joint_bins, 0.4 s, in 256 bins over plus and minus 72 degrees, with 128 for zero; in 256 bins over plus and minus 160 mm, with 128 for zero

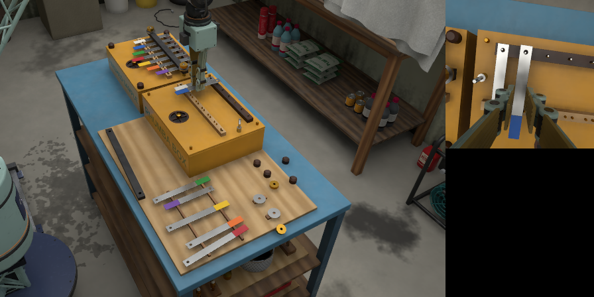R joints 4 33 92 0 55 -3, 830 -52 170, 0 0 -100, 0 -100 0, 20. Torso joints 17. Base. Camera 206 -1215 1072, 39 62 -68, 86 -51 3

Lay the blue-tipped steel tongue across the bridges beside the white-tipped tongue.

128 128 128 128 128 128 17 128 128 128 128
